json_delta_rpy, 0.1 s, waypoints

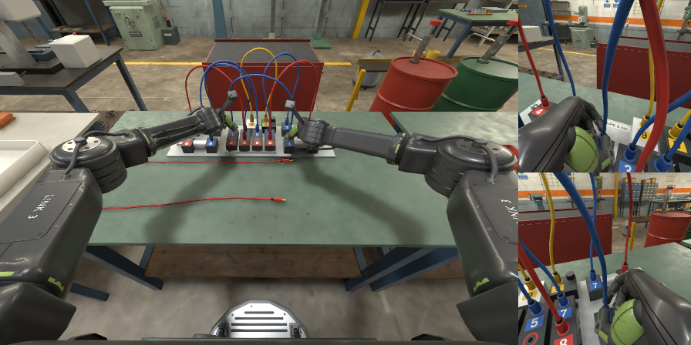R 694 -113 72, 41 47 -78, 81 -58 8, 0, tips 19 37 105, 19 58 107, 7 43 74, -10 40 66, -21 39 60. L 751 101 72, 41 -49 -77, -82 -57 -7, 0, tips 19 -37 105, 18 -59 108, 6 -43 74, -10 -40 66, -21 -39 59. Base. Head 0 49. Camera 100 -1 528, 66 0 -75, 0 -100 0

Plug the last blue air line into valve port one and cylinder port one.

{"right": {"position": {"x": -0.1, "y": 0.2, "z": -9.6}, "rotation": {"roll": -0.3, "pitch": 1.0, "yaw": 0.1}, "thumb": {"thumb_x": -0.3, "thumb_y": 5.7, "thumb_z": -2.8}, "index": {"index_x": 0.7, "index_y": -7.7, "index_z": -3.8}, "middle": {"middle_x": 0.0, "middle_y": 0.0, "middle_z": -2.8}, "ring": {"ring_x": 0.0, "ring_y": 0.0, "ring_z": -2.8}, "little": {"little_x": 0.0, "little_y": 0.0, "little_z": -2.8}}, "left": {"position": {"x": 0.1, "y": 1.7, "z": -9.8}, "rotation": {"roll": 0.1, "pitch": 0.6, "yaw": 0.1}, "thumb": {"thumb_x": -0.2, "thumb_y": -5.5, "thumb_z": -3.1}, "index": {"index_x": 1.9, "index_y": 7.8, "index_z": -3.9}, "middle": {"middle_x": 0.0, "middle_y": 0.0, "middle_z": -3.0}, "ring": {"ring_x": 0.0, "ring_y": 0.0, "ring_z": -3.1}, "little": {"little_x": 0.0, "little_y": 0.0, "little_z": -2.0}}, "base": {"forward": -0.2, "left": -0.3, "turn_left": 0.0}}
